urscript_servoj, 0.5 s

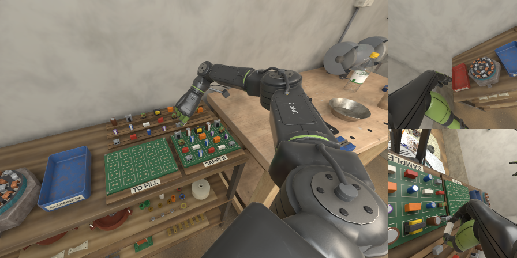R joints 87 58 -101 56 139 -81 -132, 525 -390 74, 34 15 -93, -41 91 -1, 14, tips 17 27 124, 15 66 125, 7 45 63, -10 43 56, -22 42 51. L joints -10 118 26 105 103 -63 29, 461 370 330, 0 0 -100, -100 0 0, 96, tips 15 12 123, 21 -106 124, 4 -106 125, -13 -107 122, -28 -104 102. Torso joints 440. Base. Head -42 43. Camera 85 -55 552, 54 -48 -69, -66 -75 0
servoj([1.5224, 1.0068, -1.7698, 0.9782, 2.4235, -1.4096, -2.3100]) # right
rq_move(218) # right
set_thumb([0.017, 0.027, 0.124]) # right
set_index([0.015, 0.066, 0.125]) # right
set_middle([0.007, 0.045, 0.063]) # right
set_ring([-0.010, 0.043, 0.056]) # right
set_little([-0.022, 0.042, 0.051]) # right
servoj([-0.1752, 2.0557, 0.4570, 1.8340, 1.8053, -1.0918, 0.5047]) # left
rq_move(0) # left
set_thumb([0.015, 0.012, 0.123]) # left
set_index([0.021, -0.106, 0.124]) # left
set_middle([0.004, -0.106, 0.125]) # left
set_ring([-0.013, -0.107, 0.122]) # left
set_little([-0.028, -0.104, 0.102]) # left
set_torso([0.440])
set_base([0.000, 0.000, 0.0000])
set_head([-0.7248, 0.7556])

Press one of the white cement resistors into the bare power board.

servoj([1.3975, 1.2897, -1.6735, 1.3227, 2.4477, -0.7401, -2.1420]) # right
rq_move(255) # right
set_thumb([0.017, 0.039, 0.121]) # right
set_index([0.017, 0.053, 0.122]) # right
servoj([-0.1799, 2.0587, 0.4581, 1.8309, 1.8062, -1.0896, 0.5037]) # left
